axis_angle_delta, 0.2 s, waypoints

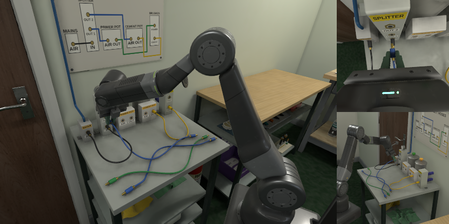R 718 -5 950, 38 -18 -91, -43 -90 0, 13. Camera 178 518 1398, 39 -78 -48, -88 -46 4

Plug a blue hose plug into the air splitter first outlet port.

position: 1.6 -0.9 0.1; rotation: 0.66 0.73 -0.19 0.1; gripper: 0.0
